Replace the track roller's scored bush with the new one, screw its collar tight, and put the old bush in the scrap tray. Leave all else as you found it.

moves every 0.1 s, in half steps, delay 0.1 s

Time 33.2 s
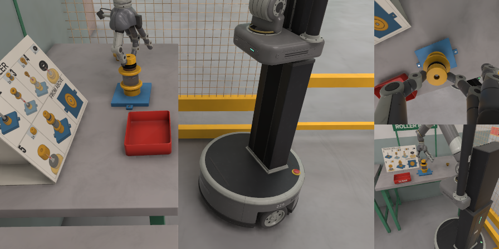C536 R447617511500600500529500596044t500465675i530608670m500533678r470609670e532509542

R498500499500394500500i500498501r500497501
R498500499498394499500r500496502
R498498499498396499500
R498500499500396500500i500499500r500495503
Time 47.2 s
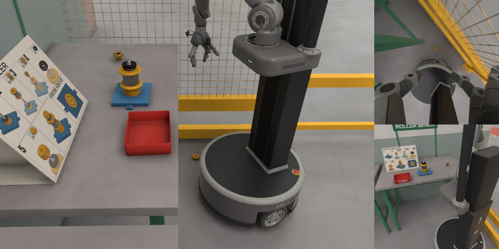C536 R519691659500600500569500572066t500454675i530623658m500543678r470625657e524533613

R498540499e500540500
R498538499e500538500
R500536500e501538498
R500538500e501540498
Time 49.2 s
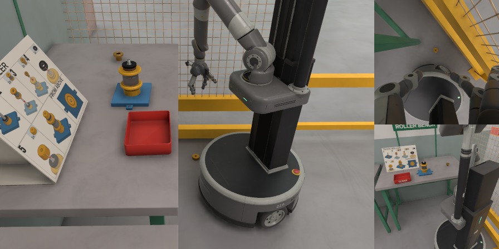C536 R519736659500600500569500572066t500454675i530623658m500543678r470625657e524578614

R500538500e500538500
R500538500e500538500
R500536500e501538498
R500540500e500540500
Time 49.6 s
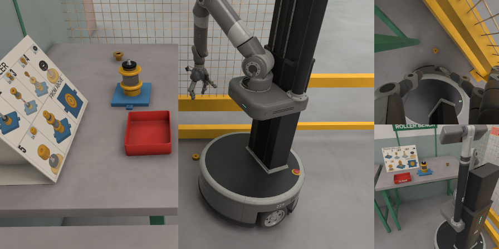C536 R519745659500600500569500572066t500454675i530623658m500543678r470625657e524587614

R500540500e500540500
R500540500e500540500
R500538500e501538498
R501536498e503538497
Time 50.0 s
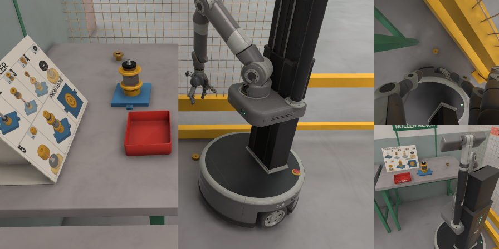C536 R519753659500600500569500572066t500454675i530623658m500543678r470625657e524596613

R500532500e502536494
R500526500e501530493
R500518500e501520496
R500510500e500510500
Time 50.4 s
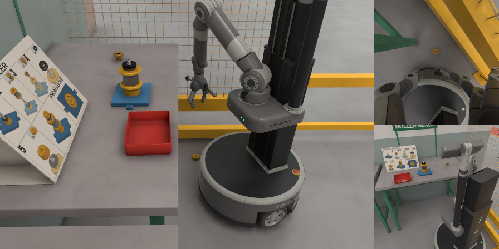C536 R519760659499600500569500572066t500454675i530623658m500543678r470625657e524604612

Re499504502
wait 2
R501502498
R501506498
R500512500e500514500
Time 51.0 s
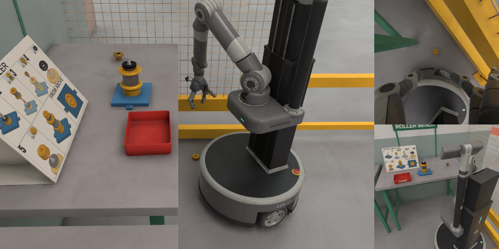C536 R519761659500600500569500572066t500454675i530623658m500543678r470625657e524605612

R500520500e501522498
R500526500e501528498
R500532500e500534500
R500540500e499540502
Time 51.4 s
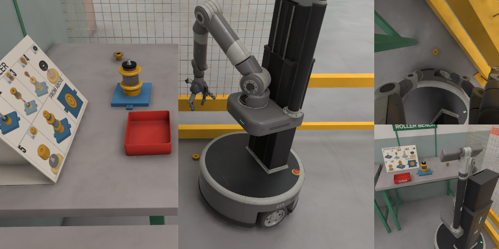C536 R519765659500600500569500572066t500454675i530623658m500543678r470625657e524609612

R500546500e499544504
R500552500e498548509
R500546500e499544504
R500540500e500540500
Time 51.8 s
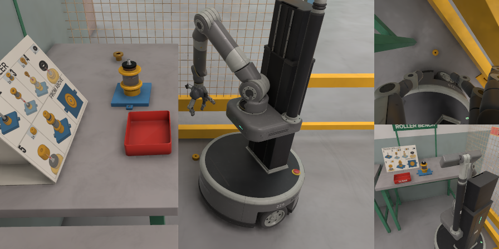C536 R519775659500600500569500572066t500454675i530623658m500543678r470625657e524619613

R500538500e500540500
R500540500e500540500
R500540500e502540501
R500538500e501540498
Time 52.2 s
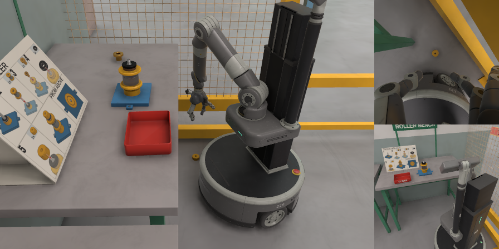C536 R519784659500600500569500572066t500454675i530623658m500543678r470625657e524628613

R500540500e500540500
R500540500e500540500
R500542500e500542500
R498540499e501540498
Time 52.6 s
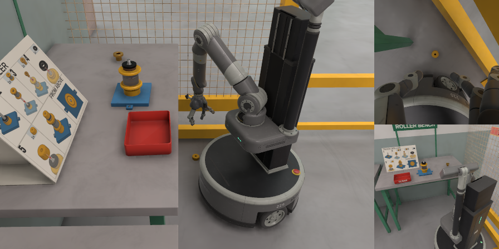C536 R519793659500600500569500572066t500454675i530623658m500543678r470625657e524637614

R500542500e500542500
R500540500e500540500
R500538500e500538500
R500536500e500538500
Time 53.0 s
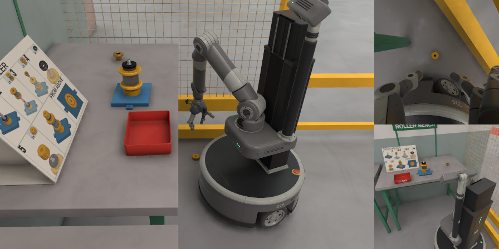C536 R519803659500600500569500572066t500454675i530623658m500543678r470625657e524646613

R500538500e500538500
R500538500e500538500
R500538500e500538500
R500540500e500540500
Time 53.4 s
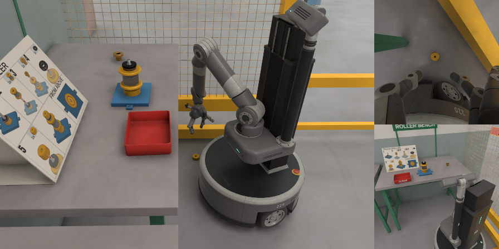C536 R519811659500600500569500572066t500454675i530623658m500543678r470625657e524654613

R500540500e500540500
R500540500e500540500
R500538500e501538498
R500540500e500540500
